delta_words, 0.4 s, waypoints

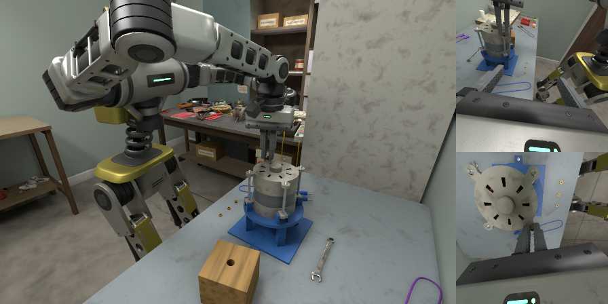R 100 236 539, 0 100 0, -92 0 38, 9. L 123 228 756, -56 35 -75, -80 0 60, 110. Base. Camera 426, -1 39 92, 100 2 0

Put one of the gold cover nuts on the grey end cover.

R left 1 down 2 away 1 tipaway 0 open 15 L right 0 B500500500
